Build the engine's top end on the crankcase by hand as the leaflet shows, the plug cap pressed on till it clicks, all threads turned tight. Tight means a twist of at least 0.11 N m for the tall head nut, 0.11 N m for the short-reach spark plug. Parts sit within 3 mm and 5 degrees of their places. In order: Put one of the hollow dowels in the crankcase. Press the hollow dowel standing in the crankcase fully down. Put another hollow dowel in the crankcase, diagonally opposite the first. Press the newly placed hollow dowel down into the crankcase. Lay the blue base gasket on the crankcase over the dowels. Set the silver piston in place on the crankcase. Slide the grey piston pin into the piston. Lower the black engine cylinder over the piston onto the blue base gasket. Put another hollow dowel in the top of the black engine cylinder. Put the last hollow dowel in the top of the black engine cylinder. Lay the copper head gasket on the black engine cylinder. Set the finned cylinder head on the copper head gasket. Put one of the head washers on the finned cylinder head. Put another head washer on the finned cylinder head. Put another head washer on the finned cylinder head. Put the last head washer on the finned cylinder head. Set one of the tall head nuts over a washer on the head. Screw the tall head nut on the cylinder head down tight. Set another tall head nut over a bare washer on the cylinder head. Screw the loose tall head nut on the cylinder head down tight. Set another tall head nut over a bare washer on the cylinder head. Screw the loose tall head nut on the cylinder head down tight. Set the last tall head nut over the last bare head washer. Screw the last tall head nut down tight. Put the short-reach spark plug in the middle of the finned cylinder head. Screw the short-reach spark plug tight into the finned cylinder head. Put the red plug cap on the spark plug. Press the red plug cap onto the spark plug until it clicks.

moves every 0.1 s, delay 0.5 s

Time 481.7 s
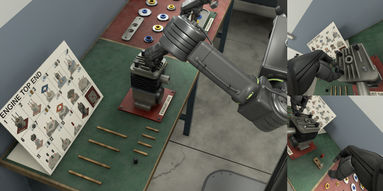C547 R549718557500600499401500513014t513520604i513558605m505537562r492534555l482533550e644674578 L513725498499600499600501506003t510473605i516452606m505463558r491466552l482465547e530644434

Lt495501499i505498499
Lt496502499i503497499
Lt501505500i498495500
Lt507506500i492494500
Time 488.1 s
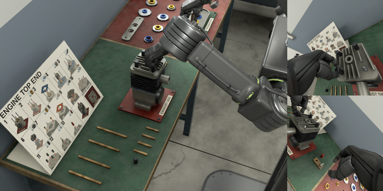C547 R549718557500600500401500513014t513520604i513558605m505537562r492534555l482533550e644673578 L513725498499600499600501506000t505470605i522455605m505463558r491466552l482465547e530644434

Lt506497499i495503499
Lt502490498i499510498
Lt501486497i502514497
Lt498487497i502513497
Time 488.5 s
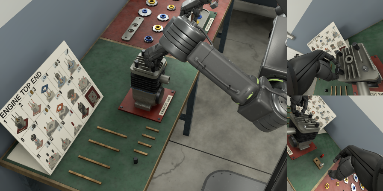C547 R549718557500600500401500513014t513520604i513558605m505537562r492534555l482533550e644674578 L513725498499600499600501506005t505474605i522450606m505463558r491466552l482465547e530644434

Li502513496
Lt498487496
Lt499486496i503513495
Lt499485496
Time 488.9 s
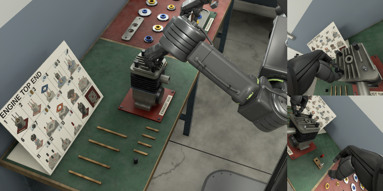C547 R549718557500600500401500513014t513520604i513558605m505537562r492534555l482533550e644674578 L513725498499600499600501506005t514475604i513450605m505463558r491466552l482465547e530644434

hold
Lt500485496i501513495
Lt501485497
Lt502485497
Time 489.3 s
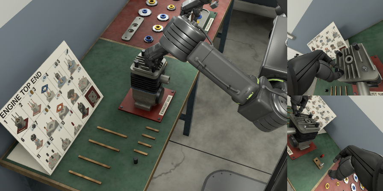C547 R549718557500600499401500513014t513520604i513558605m505537562r492534555l482533550e644674578 L513725498499600499600501506004t513474605i513452606m505463558r491466552l482465547e530644434

Lt497497500i503502500
Lt495500500i504500500
Lt495501500i505499500
Lt498503500i501497500
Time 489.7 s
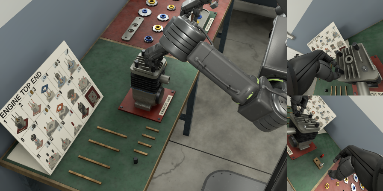C547 R549718557500600499401500513014t513520604i513558605m505537562r492534555l482533550e644674578 L513725498499600499600501506002t509473605i518453606m505463558r491466552l482465547e530644434

Lt504505500i496495500
Lt510506500i491494500
Lt511504500i490496500
Lt508500499i494501499
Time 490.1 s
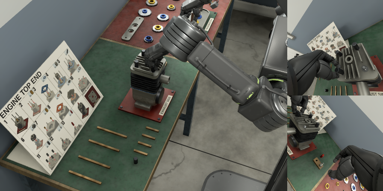C547 R549718557500600500401500513014t513520604i513558605m505537562r492534555l482533550e644673578 L513725498499600499600501506000t504471605i522454606m505463558r491466552l482465547e530644434

Lt504493498i498508498
Lt501487497i501513497
Lt501485497i502514497
Lt498486497i502513496
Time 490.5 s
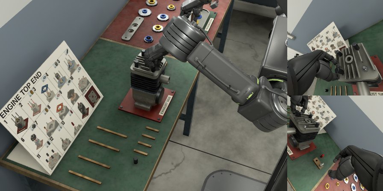C547 R549718557500600500401500513014t513520604i513558605m505537562r492534555l482533550e644674578 L513725498499600499600501506007t507475605i520449606m505463558r491466552l482465547e530644434

hold
Lt498486496i503513495
hold
L501500498t500485496
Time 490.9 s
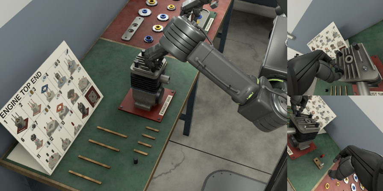C547 R549718557500600500401500513014t513520604i513558605m505537562r492534555l482533550e644674578 L513725498499600499600501506005t514475604i513451605m505463558r491466552l482465547e530644434

Lt501485496i501513495
Lt502485497
Li499513495
Lt504486497i498513495
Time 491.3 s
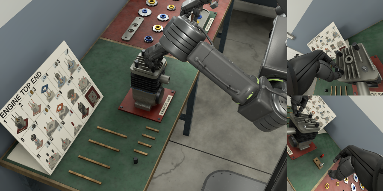C547 R549718557500600499401500513014t513520604i513558605m505537562r492534555l482533550e644674578 L513725498499600499600501506004t511474605i514452606m505463558r491466552l482465547e530644434

Lt496499500i503500500
Lt495501500i505498500
Lt497503500i503497500
Lt502505500i498495500
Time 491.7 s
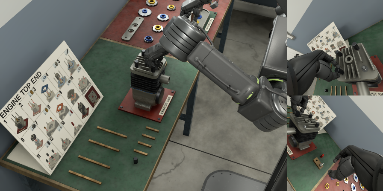C547 R549718557500600499401500513014t513520604i513558605m505537562r492534555l482533550e644674578 L513725498499600499600501506001t507471605i520454606m505463558r491466552l482465547e530644434

Lt507506500i492494500
Lt511505500i490495500
Lt509502500i492499500
Lt505496499i496505499
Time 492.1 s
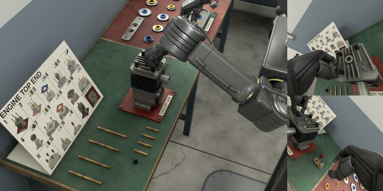C547 R549718557500600500401500513014t513520604i513558605m505537562r492534555l482533550e644673578 L513725498499600499600501506000t503471605i523454606m505463558r491466552l482465547e530644434

Lt502489497i500512497
Lt501485496i502514496
Lt498487497i502513497
Lt498487497i502513496
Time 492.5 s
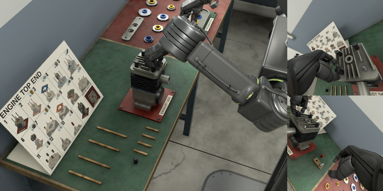C547 R549718557500600500401500513014t513520604i513558605m505537562r492534555l482533550e644674578 L513725498499600499600501506009t509476605i517447606m505463558r491466552l482465547e530644434

hold
Lt499486496i503513495
Lt499485496
Li503513495
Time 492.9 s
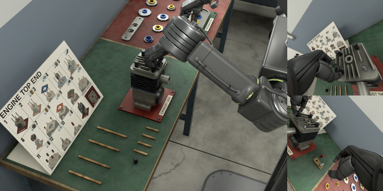C547 R549718557500600500401500513014t513520604i513558605m505537562r492534555l482533550e644674578 L513726498499600499600501506004t514474604i513451605m505463558r491466552l482465547e530644434

Lt501485496
Lt502485497i500513496
Li499513495
Lt497498500i503502500
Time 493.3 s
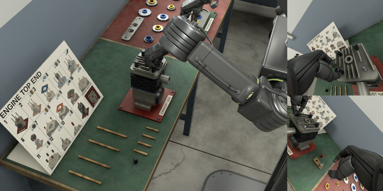C547 R549718557500600499401500513014t513520604i513558605m505537562r492534555l482533550e644674578 L513725498499600499600501506004t511474605i514452606m505463558r491466552l482465547e530644434

Lt495501500i505499500
Li504498500
Lt499503500i500496500
Lt505505500i494494500
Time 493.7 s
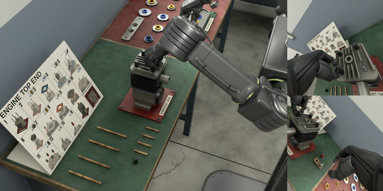C547 R549718557500600499401500513014t513520604i513558605m505537562r492534555l482533550e644674578 L513725498499600499600501506001t507471605i519453606m505463558r491466552l482465547e530644434

Lt510506500i490495500
Lt511504500i491497500
Lt507499499i495502499
Lt503491498i499509498
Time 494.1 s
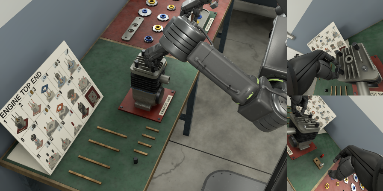C547 R549718557500600500401500513014t513520604i513558605m505537562r492534555l482533550e644674578 L513725498499600499600501506001t503472605i524453606m505463558r491466552l482465547e530644434

Lt501486497i501514497
Lt498486497i502514496
hold
Lt498487496
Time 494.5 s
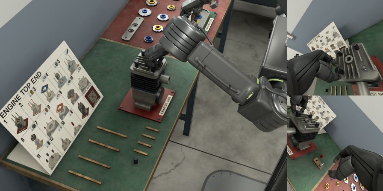C547 R549718557500600500401500513014t513520604i513558605m505537562r492534555l482533550e644674578 L513725498499600499600501506009t510476605i517448606m505463558r491466552l482465547e530644434

Li502513495
Lt499486496
Lt500485496i503513495
hold
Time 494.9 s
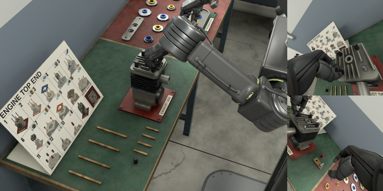C547 R549718557500600500401500513014t513520604i513558605m505537562r492534555l482533550e644674578 L513725498499600499600501506004t514474605i513451606m505463558r491466552l482465547e530644434

Lt501485497i501514496
hold
Lt497497500i502502500
Lt496499500i504500499
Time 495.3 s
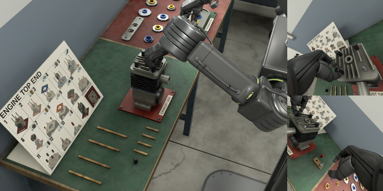C547 R549718557500600499401500513014t513520604i513558605m505537562r492534555l482533550e644674578 L513725498499600499600501506003t511473605i515452606m505463558r491466552l482465547e530644434

Lt495501499i505498499
Lt498502499i502497499
L501500499t503505500i497495500
Lt509506500i492495500
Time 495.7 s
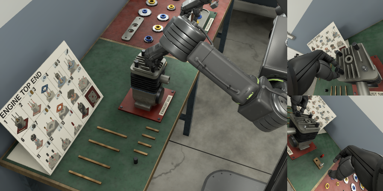C547 R549718557500600500401500513014t513520604i513558605m505537562r492534555l482533550e644673578 L513725498499600499600501506000t507471605i520454606m505463558r491466552l482465547e530644434

Lt511505500i490496500
Lt508501500i492500500
Lt504494499i497506499
Lt502487497i501512497
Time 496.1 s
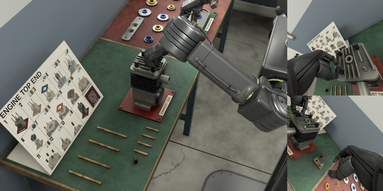C547 R549718557500600500401500513014t513520604i513558605m505537562r492534555l482533550e644674578 L513725498499600499600501506001t502472604i524452605m505463558r491466552l482465547e530644434

Lt501485496i502514496
Lt498487497i502514496
hold
Lt498487496
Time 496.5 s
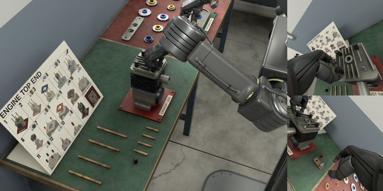C547 R549718557500600499401500513014t513520604i513558605m505537562r492534555l482533550e644674578 L513726498499600499600501506009t513477605i514447605m505463558r491466552l482465547e530644434

Lt499486496i503513495
Lt499485496
Li503514495
Lt501485497
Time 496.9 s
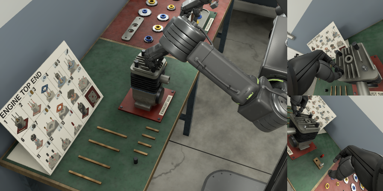C547 R549718557500600500401500513014t513520604i513558605m505537562r492534555l482533550e644674578 L513726498499600499600501506004t514474604i513451606m505463558r491466552l482465547e530644434

Lt502485497
Li498513495
Lt497499500i502501500
Lt496502500i505499500
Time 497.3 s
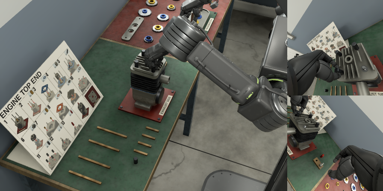C547 R549718557500600499401500513014t513520604i513558605m505537562r492534555l482533550e644674578 L513726498499600499600501506003t510473605i516452606m505463558r491466552l482465547e530644434

Li504498500
Lt501504500i500496500
Lt506506500i493494500
Lt510506500i489495500
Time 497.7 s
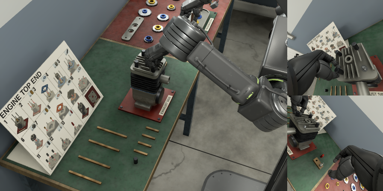C547 R549718557500600499401500513014t513520604i513558605m505537562r492534555l482533550e644674578 L513726498499600499600501506000t506470605i520454606m505463558r491466552l482465547e530644434

Lt510502500i491498500
Lt506497499i496503499
Lt503490498i500510498
Lt501486497i502514497
